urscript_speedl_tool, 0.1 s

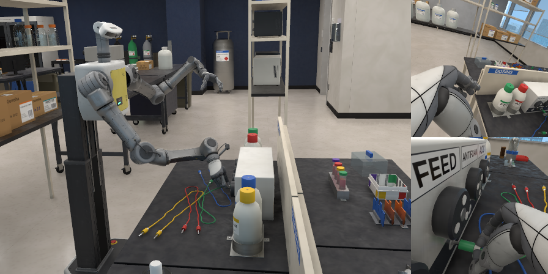R 90 739 1749, 48 87 -10, -20 0 -98, 0, tips 18 39 122, 19 58 124, 7 48 68, -11 46 60. L 23 366 2493, -11 64 -76, -99 0 14, 104, tips 9 10 133, 25 -112 135, 7 -113 135, -11 -113 131. Base. Camera 772, -1 27 96, 100 3 0

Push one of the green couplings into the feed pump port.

speedl(in_tool([0.040, 0.000, 0.021, 0.00, 0.00, 0.00]), a=5) # right
rq_move(254) # right
set_thumb([0.000, 0.019, -0.008]) # right
set_index([0.000, -0.011, -0.013]) # right
set_middle([0.000, 0.000, 0.000]) # right
set_ring([0.000, 0.000, 0.000]) # right
speedl(in_tool([0.003, 0.003, 0.000, 0.00, 0.00, 0.00]), a=5) # left
rq_move(0) # left
set_thumb([0.000, 0.000, 0.000]) # left
set_index([0.000, 0.000, 0.000]) # left
set_middle([0.000, 0.000, 0.000]) # left
set_ring([0.000, 0.000, 0.000]) # left
set_base([0.000, 0.000, 0.00])
